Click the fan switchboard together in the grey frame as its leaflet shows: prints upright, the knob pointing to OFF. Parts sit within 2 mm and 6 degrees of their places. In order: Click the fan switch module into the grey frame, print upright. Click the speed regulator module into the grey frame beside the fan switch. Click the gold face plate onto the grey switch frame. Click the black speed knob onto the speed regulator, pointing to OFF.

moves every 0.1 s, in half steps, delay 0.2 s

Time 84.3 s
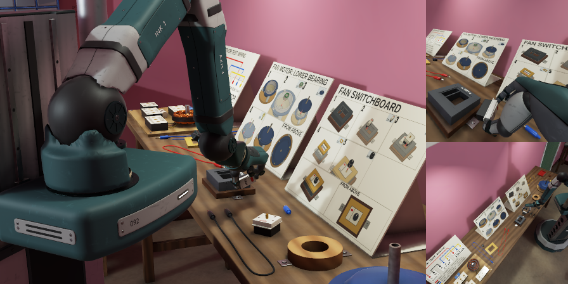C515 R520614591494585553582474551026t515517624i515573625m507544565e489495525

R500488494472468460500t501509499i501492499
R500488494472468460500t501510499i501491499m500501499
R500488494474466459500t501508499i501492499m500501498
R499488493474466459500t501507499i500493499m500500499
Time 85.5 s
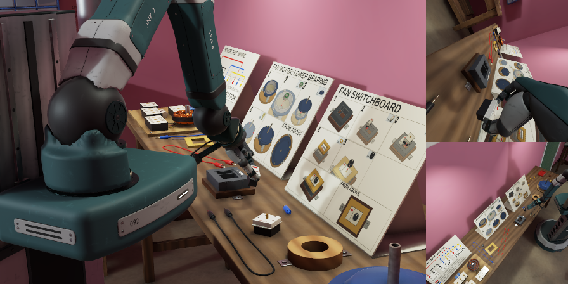C515 R522607586553583517496483598026t515517624i515573626m506545565e482485518

R502544496490486482500
R500546497495494491500
R499524499
R499506499
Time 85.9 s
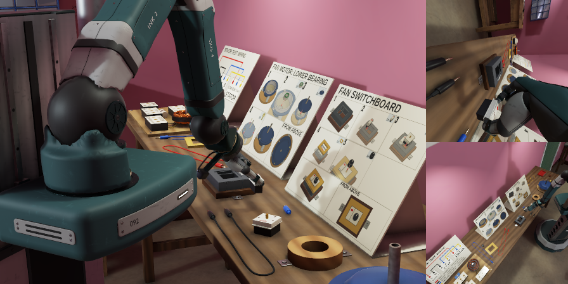C515 R523612584568571517476500597026t515517624i515573626m506545565e483488521

R500500500500500500500
R500500500t499507499
R500508500
R500524500
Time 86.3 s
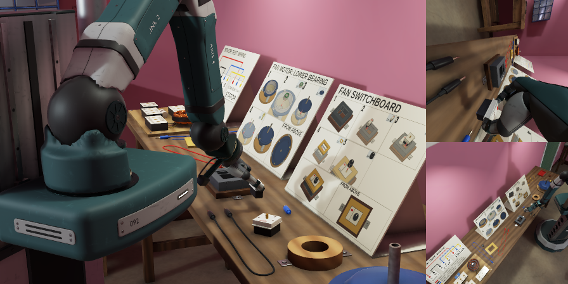C515 R523614584568571518475500597026t515517624i515573626m506545565e484490523

R500534500
R500532500
R499522499
R499510499
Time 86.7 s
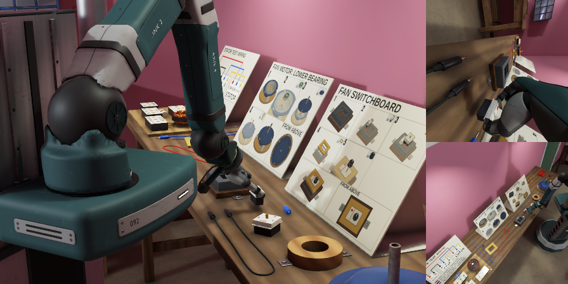C515 R523619584568571518475500597026t514517624i515573626m506545565e486494526

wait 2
Rt500503500i500497500
Rt500501500i500499500
Rt500498500i500502500
Rt500496500i500504500
Rt500490500i500512500m500499502
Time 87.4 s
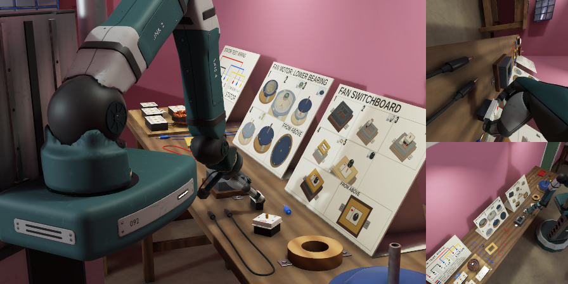C515 R523621584568571518475500597027t514517624i515574626m506545565e487496527

Rt501490500i501512500m500499505
R500500500t501495500i501507499m500499507
Rm500500506
R500494500m500500504
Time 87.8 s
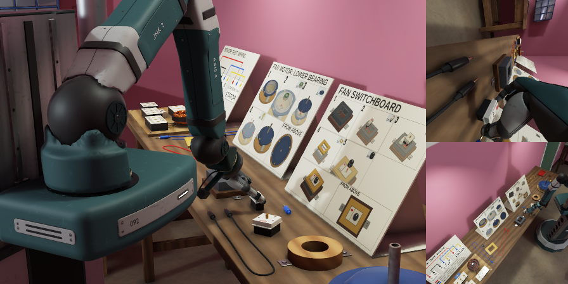C515 R523621584568571518475500597041t514508624i515584626m506544567e487496527

R500480500
R501466499501504504500m500500501
R502454496506512513500m500500501
R505454493513522523500t500511500i500488500
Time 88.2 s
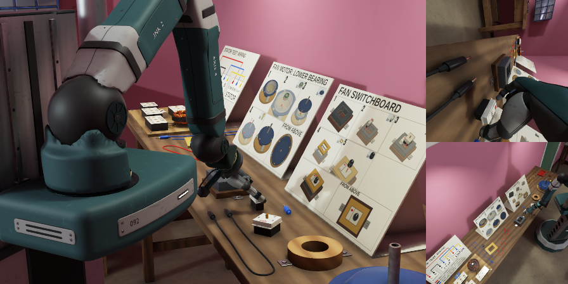C515 R523620584568571518475500597042t515507624i515586625m506543573e486494526

R508468488517532533500
R509480486521536538500t500509500i500494500
R509484486522538539500t500502500i500497500
R509486486522538539500t500502500
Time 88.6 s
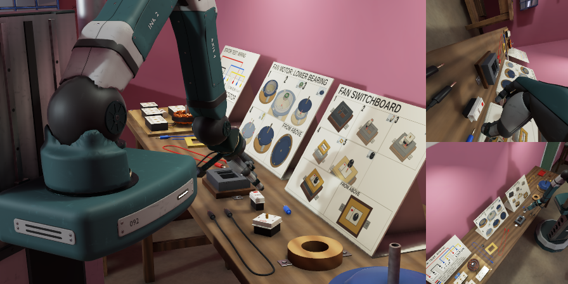C515 R524612583561578515487491599034t515513625i515580625m506543574e484487520

R511486485523538538500t500500499i500497500
R509488484522538537500t500506499i500493499m500500498
R509488484522538537500t500502500i500498500m499500500
R509488484523538538500t500500501i500502500m500500501
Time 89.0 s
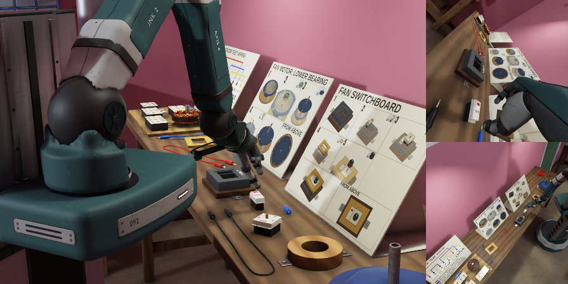C515 R525608579537592516524474593025t515518624i515574625m506543574e485484516

R509490484525538537500m500500501
R508490482525538537500
R510488481525538537500
R508488482525538537500
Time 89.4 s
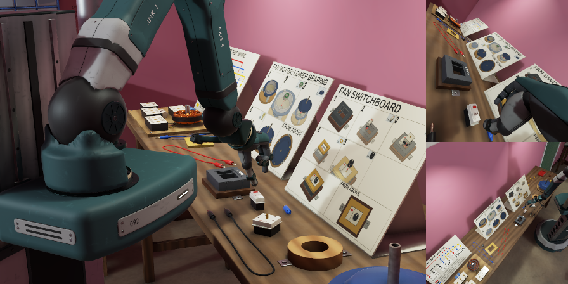C515 R526606576516596525557471577024t515520625i516573625m506543574e486482513

R508490482525538534500
R507492481525538534500
R507490481526538535500
R505494482525536534500
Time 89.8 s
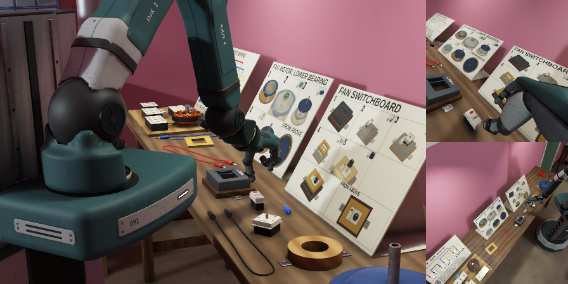C515 R526604574501592539580476555024t515519625i515574625m506543574e487481510

R505502482524534532500
R504520486520528525500
R503544492512516513500
R502546496505508506500
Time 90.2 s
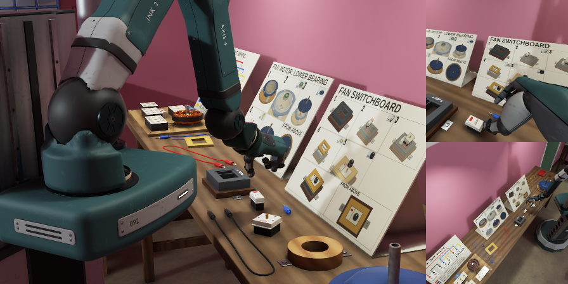C515 R527602570491580559597494524024t515519625i515574625m506543574e488480508

R500524497
R500504497
hold
hold
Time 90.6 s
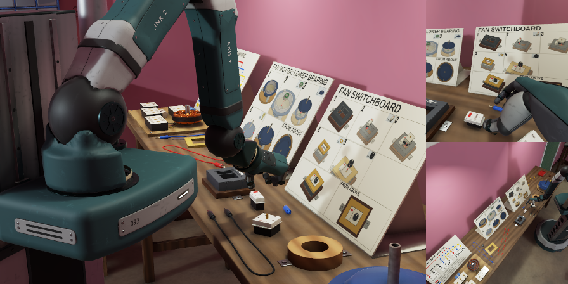C515 R528610569490576565599500516024t515519625i515574625m506543574e492486513

R499512517497496500500
R495522534497492500500
R494530541497492500500
R494530541497492500500
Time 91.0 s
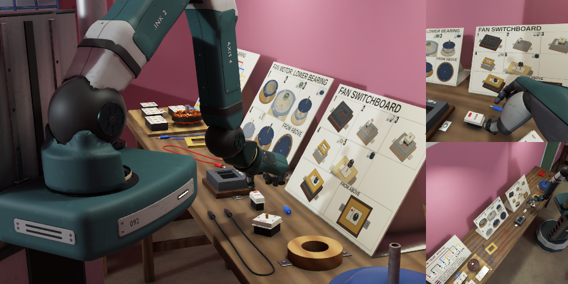C515 R528610570489576564599500517024t515519625i515574625m506543574e492487514

R494530535499492499500
R493530531500494500500
R493528522500496500500
R495520515
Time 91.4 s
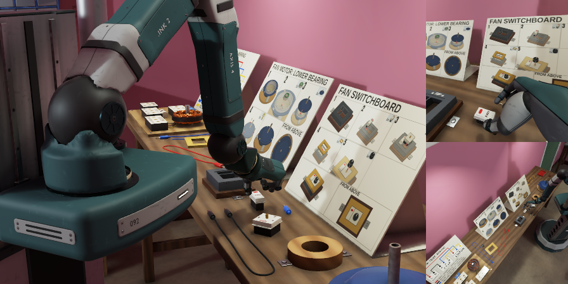C515 R526616578486577562598500522024t515519625i515574625m506543574e493493520

R497510508
R499504501500500500500
R500500500
hold
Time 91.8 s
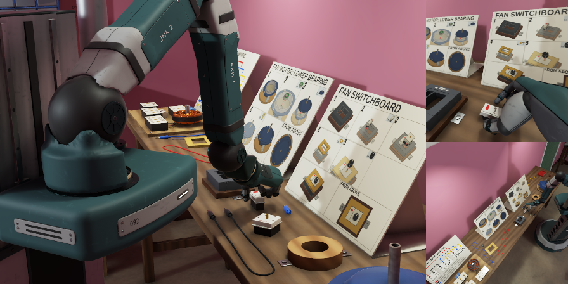C515 R525622583484577562597500525024t515519625i515574625m506543574e494498524

hold
E506500
E522501
E548501
E578502
E607503
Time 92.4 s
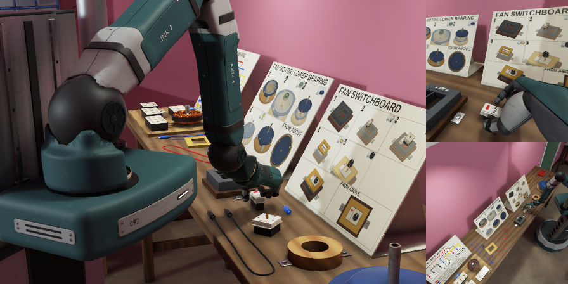C515 R525622583484577562597500525024t515519625i515574625m506543574e494498524

E631504
E650504
E662505
E667505
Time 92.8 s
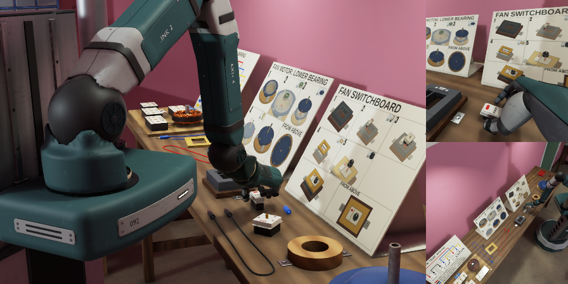C515 R525622583484577562597500525024t515519625i515574625m506543574e494498524

E664505
E655504
E638504
E615503
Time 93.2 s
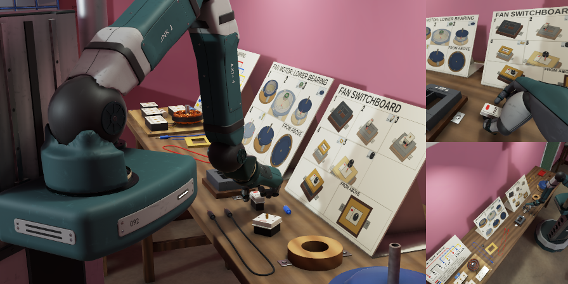C515 R525622583484577562597500525024t515519625i515574625m506543574e494498524

E588503
E556502
hold
hold
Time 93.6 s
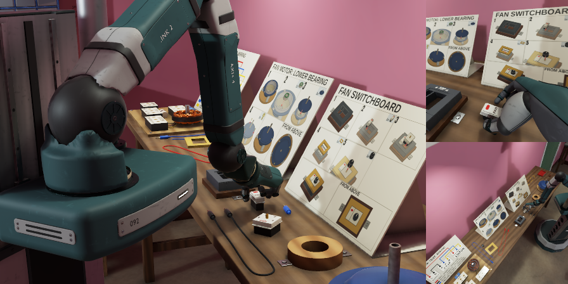C515 R525622583484577562597500525024t515519625i515574625m506543574e494498524

hold
hold
hold
hold
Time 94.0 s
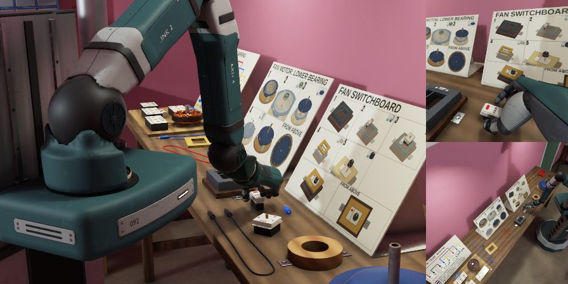C515 R525622583484577562597500525024t515519625i515574625m506543574e494498524

Rt500503499
Rt500507499i499497500
Rt500506500
Ri500496500
Rt500503500i500496500
Rt500504500i500496500
Rt500505500i500496500
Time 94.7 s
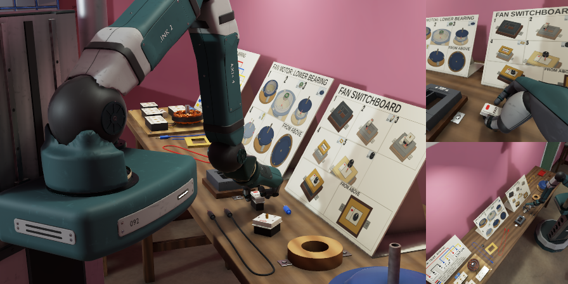C515 R525622583484577562597500525016t515526625i515571625m506543574e494498524

Rt500504500i500496500
Rt500504500i500496500
Rt500504500i500496500
Rt500502499i500499499
